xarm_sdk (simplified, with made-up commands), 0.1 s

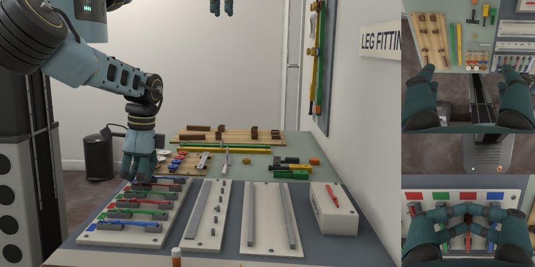R 268 -168 10, -9 0 -100, 0 100 0, 0, tips 19 -7 108, 19 7 108, -19 8 109, -19 -8 109. L 434 125 409, 0 0 -100, 0 -100 0, 112, tips 19 66 131, 19 -66 131, -19 -66 131, -19 66 131. Base. Camera 515 -957 316, -13 97 -23, 99 13 -1
right.set_servo_cartesian([268.3, -167.7, 9.7, -179.9, -5.0, 179.9])
right.set_gripper_position(0)
right.move_thumb(18.6, -6.9, 108.0)
right.move_index(18.6, 6.6, 108.2)
right.move_middle(-18.6, 8.1, 108.9)
right.move_ring(-18.6, -7.7, 108.9)
left.set_servo_cartesian([433.9, 125.1, 409.2, -179.9, 0.1, 0.0])
left.set_gripper_position(850)
left.move_thumb(18.6, 66.1, 131.0)
left.move_index(18.6, -66.1, 131.0)
left.move_middle(-18.6, -66.1, 131.0)
left.move_ring(-18.6, 66.1, 131.0)
base.move(0.0, 0.0, 0.0)

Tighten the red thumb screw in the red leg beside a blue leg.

right.set_servo_cartesian([271.9, -156.0, 9.3, -179.9, -5.0, 142.4])
right.move_thumb(18.6, -6.2, 107.5)
right.move_index(18.6, 4.9, 106.7)
right.move_middle(-18.6, 5.8, 107.1)
right.move_ring(-18.6, -5.5, 106.9)
left.set_servo_cartesian([434.0, 125.2, 409.0, -179.9, 0.1, 0.0])
base.move(-0.1, 0.0, 0.0)
